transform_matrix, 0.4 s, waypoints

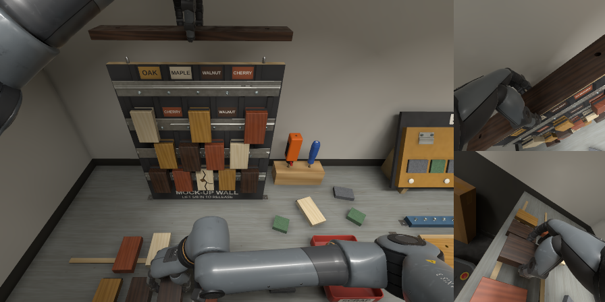R 328 138 80, -11 0 -99, 14 99 -1, 33, tips 16 13 124, 26 78 125, 6 45 64, -13 42 57. L 661 74 579, 0 0 -100, -100 0 0, 52, tips 17 -11 124, 27 -80 125, 6 -80 125, -16 -80 121. Base. Head 0 40. Camera 136 1 677, 77 0 -64, 0 -100 0
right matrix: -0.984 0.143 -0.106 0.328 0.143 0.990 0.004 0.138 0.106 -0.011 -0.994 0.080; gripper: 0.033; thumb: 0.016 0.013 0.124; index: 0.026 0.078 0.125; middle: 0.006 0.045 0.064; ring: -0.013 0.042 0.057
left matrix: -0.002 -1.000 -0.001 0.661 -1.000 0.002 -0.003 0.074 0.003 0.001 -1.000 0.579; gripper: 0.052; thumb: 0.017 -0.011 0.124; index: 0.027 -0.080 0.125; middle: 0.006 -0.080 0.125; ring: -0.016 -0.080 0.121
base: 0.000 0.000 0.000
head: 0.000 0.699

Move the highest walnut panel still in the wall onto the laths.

right matrix: -0.978 0.143 -0.150 0.321 0.142 0.990 0.012 0.142 0.150 -0.009 -0.989 0.037; gripper: 0.017; thumb: 0.019 0.033 0.121; index: 0.024 0.058 0.121; ring: -0.013 0.041 0.057
left matrix: -0.003 -1.000 0.000 0.661 -1.000 0.003 -0.003 0.074 0.003 0.000 -1.000 0.580; gripper: 0.037; thumb: 0.018 -0.039 0.119; index: 0.028 -0.065 0.123; middle: 0.006 -0.071 0.124; ring: -0.018 -0.077 0.121
